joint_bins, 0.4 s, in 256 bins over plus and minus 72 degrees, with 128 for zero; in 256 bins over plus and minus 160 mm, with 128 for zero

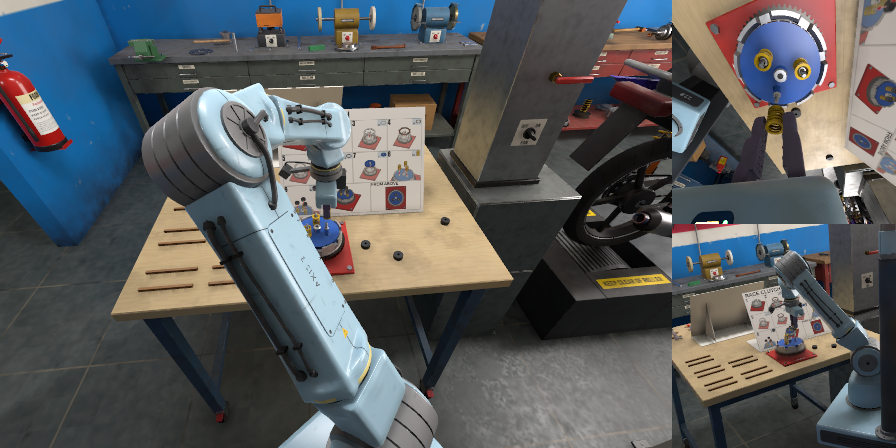R joints -18 35 -69 106 16 76 43, 459 -225 148, 0 0 -100, 78 -62 1, 18. Torso joints 456. Head -40 42. Camera 4 131 611, 57 -48 -67, -64 -76 0

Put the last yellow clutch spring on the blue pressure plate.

128 131 128 131 133 125 125 30 128 128 128
